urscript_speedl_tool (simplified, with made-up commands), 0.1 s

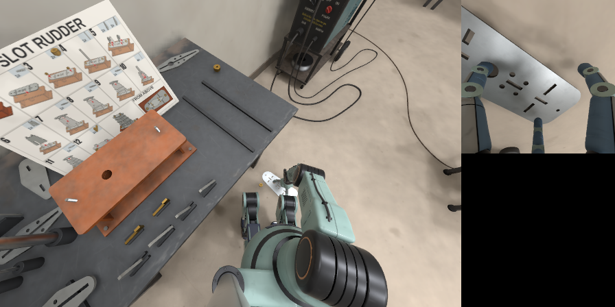R 422 1216 205, 15 98 -9, 85 -18 -49, 142, tips 0 -85 144, 68 39 147, -68 39 147. Base. Camera 1242, 0 93 37, 100 0 0

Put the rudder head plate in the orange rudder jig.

speedl(in_tool([-0.006, -0.007, 0.001, -0.02, 0.00, -0.03]), a=5)
rq_move(0)
set_thumb([0.000, 0.012, 0.002])
set_index([0.000, 0.000, 0.000])
set_middle([0.000, 0.000, 0.000])
set_base([0.000, 0.000, 0.00])
